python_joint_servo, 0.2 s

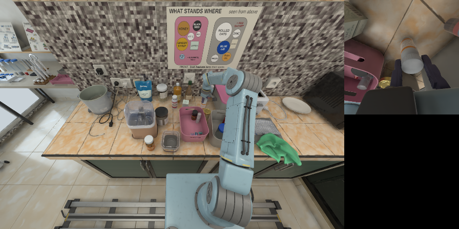R joints 17 54 23 73 -41 67 -53, 686 -57 957, 0 0 -100, 70 -72 0, 39. Torso joints 572. Base. Head 0 49. Camera 18 185 1557, 66 0 -75, 0 -100 0
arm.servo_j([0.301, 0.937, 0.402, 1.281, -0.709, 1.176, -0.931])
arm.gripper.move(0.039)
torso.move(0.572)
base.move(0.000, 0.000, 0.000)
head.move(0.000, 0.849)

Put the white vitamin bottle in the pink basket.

arm.servo_j([0.303, 0.909, 0.406, 1.282, -0.709, 1.209, -0.956])
arm.gripper.move(0.001)
